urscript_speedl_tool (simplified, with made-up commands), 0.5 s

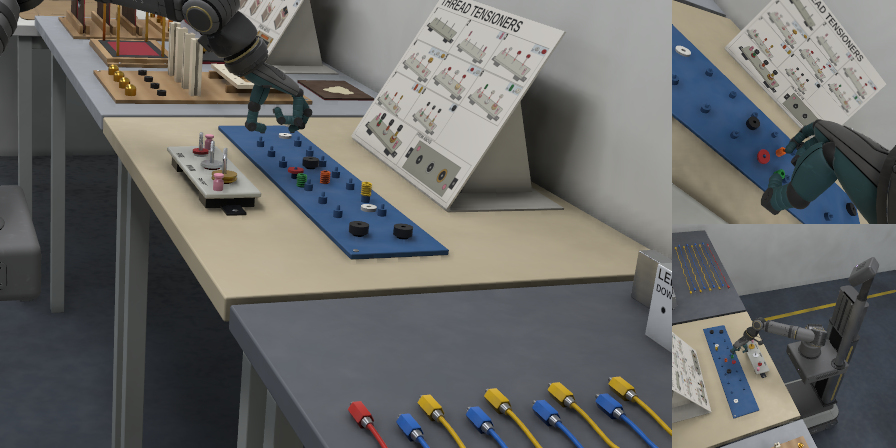R -54 393 1610, 2 100 1, 96 -2 28, 20, tips 14 17 90, 14 62 91, 6 36 62. Base. Camera 470, 3 31 95, 100 -8 0

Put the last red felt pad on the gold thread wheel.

speedl(in_tool([0.003, 0.039, 0.036, -0.02, 0.00, -0.10]), a=5)
rq_move(192)
set_thumb([0.000, 0.000, 0.000])
set_index([0.000, 0.000, 0.000])
set_middle([0.000, 0.000, 0.000])
set_base([0.000, 0.000, 0.000])
